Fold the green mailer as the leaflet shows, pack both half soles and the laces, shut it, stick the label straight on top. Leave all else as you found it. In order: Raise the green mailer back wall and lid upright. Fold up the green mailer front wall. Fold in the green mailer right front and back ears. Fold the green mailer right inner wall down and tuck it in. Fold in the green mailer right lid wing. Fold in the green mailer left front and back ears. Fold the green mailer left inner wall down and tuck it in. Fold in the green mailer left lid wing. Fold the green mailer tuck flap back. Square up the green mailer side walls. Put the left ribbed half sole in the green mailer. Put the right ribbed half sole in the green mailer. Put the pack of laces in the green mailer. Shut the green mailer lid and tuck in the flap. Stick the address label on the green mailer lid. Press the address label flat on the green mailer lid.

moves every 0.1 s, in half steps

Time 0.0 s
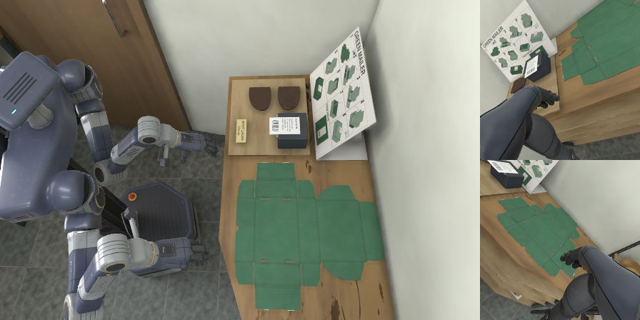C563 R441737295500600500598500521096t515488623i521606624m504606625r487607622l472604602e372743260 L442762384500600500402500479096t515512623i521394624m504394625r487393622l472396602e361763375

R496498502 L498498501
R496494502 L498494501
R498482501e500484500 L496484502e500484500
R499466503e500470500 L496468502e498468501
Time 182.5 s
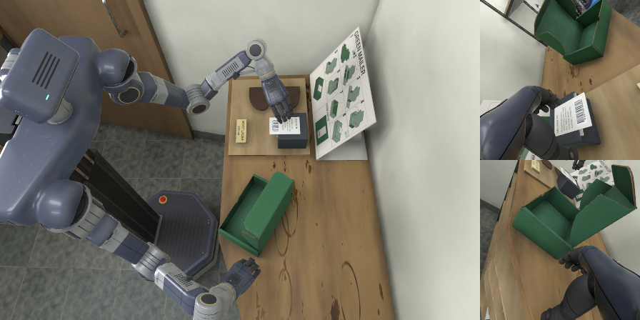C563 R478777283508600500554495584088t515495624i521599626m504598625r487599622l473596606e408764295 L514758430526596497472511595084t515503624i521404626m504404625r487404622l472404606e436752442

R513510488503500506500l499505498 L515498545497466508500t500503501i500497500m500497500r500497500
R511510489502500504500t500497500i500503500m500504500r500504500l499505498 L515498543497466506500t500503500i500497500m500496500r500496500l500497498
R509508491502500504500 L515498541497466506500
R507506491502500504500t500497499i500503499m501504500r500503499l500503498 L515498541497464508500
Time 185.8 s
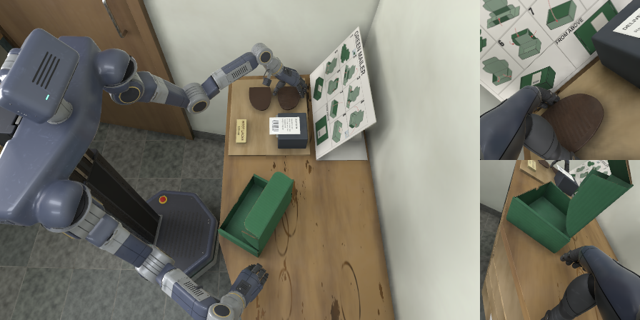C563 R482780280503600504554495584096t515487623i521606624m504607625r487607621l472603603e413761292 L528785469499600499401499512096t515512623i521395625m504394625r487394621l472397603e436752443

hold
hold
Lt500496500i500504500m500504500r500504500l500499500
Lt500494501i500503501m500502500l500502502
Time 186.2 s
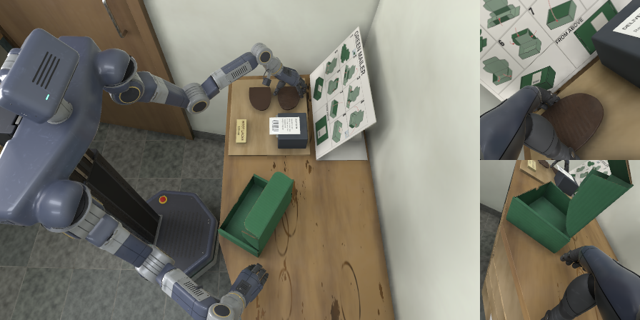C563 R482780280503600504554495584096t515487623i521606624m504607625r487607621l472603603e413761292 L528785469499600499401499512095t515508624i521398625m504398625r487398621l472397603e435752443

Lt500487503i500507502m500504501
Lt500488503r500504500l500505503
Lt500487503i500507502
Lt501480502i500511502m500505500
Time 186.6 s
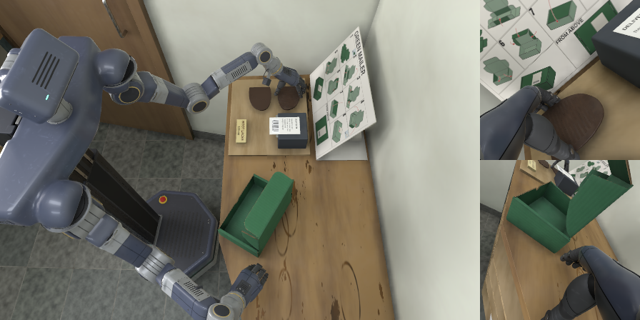C563 R482780280503600504554495584096t515487623i521606624m504607625r487607621l472603603e413761292 L528785469499600499401499512090t515505625i521400626m504400626r487401621l472402606e435752443

L498496500t501479502m500506500r500504501
L498474500
L500448500t500481502i499511502r500504501
L498426498
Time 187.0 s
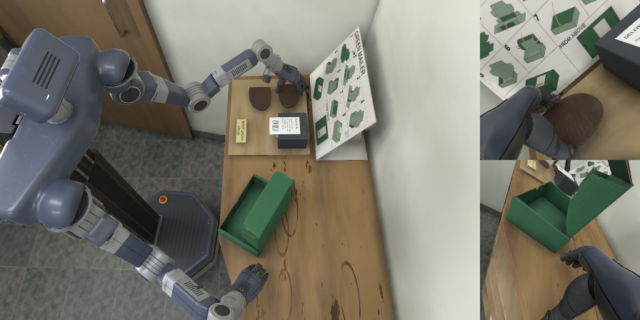C563 R482780280503600504554495584096t515487623i521606624m504607625r487607621l472603603e413761292 L528779469499600500401499512086t516502626i521401626m504401626r487402622l472403606e437751444

L496418498t499482502
L498428500
L498448500
L498474498500500500500
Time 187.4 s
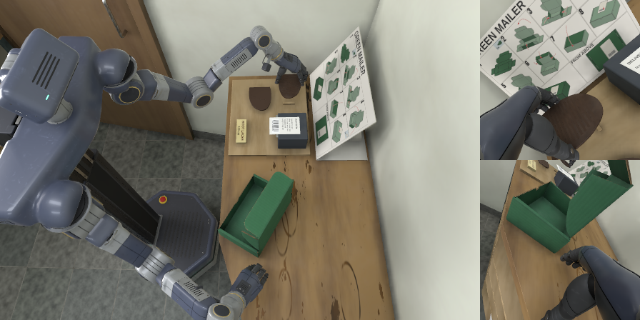C563 R482780280503600504554495584096t515487623i521606624m504607625r487607621l472603603e413761292 L528765469499600500401499512086t515502626i520401626m504401626r487403622l472403606e440746446

hold
L498498498
hold
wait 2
L487488477500504500500
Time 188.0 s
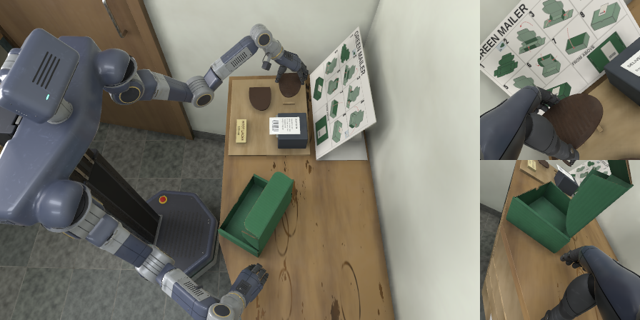C563 R482780280503600504554495584096t515487623i521606624m504607625r487607621l472603603e413761292 L528763468499600500401499512086t515502626i520401626m504401626r487403622l472403606e440746446

L474478453500510500500
L464476432500514500500
L458476418500516500500
L453484411500518500500t498482501i501510502r501503500
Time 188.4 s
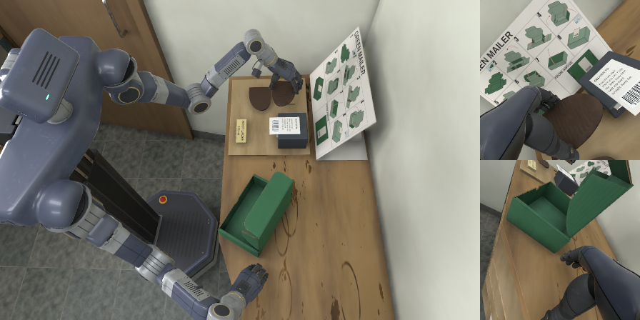C563 R482780280503600504554495584096t515487623i521606624m504607625r487607621l472603603e413761292 L520758453500600500403500523086t515502626i520401626m504401626r487403622l472403606e437751442

L453494409500518500500
L453500409498516500500
L451500409498514502500
L451500409500514502500
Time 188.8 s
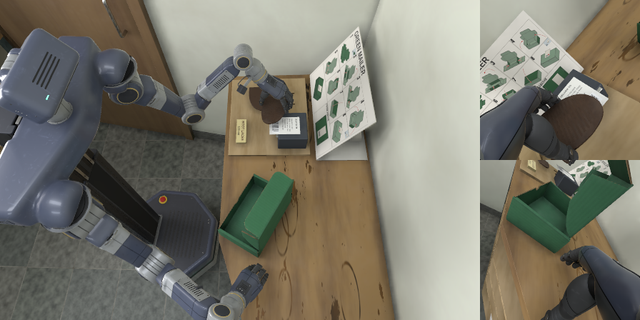C563 R482780280503600504554495584096t515487623i521606624m504607625r487607621l472603603e413761292 L509759432500600500406499534086t514502625i521401626m504401626r488402621l472403606e431758435

L451500409500514500500t501483502i499510502r500504501
L451502411498514500500e473520479
L451502411498512502500
L453502411498510502500t501481501i500511501m500506500l500501500
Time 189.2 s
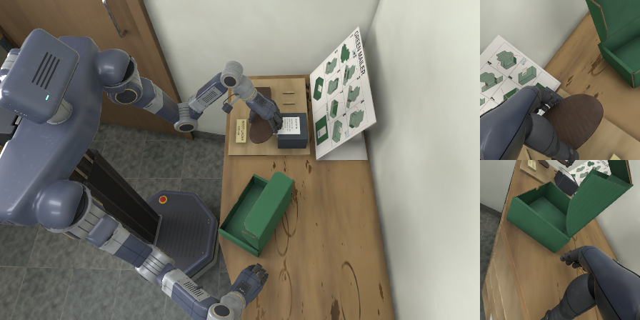C563 R482780280503600504554495584096t515487623i521606624m504607625r487607621l472603603e413761292 L499759412499600500410499543086t514502625i521402626m504401626r488403622l472403606e425763429

L453502411500510500500
L453502411500510500500
L455500409498508500500
L457500408498506500500
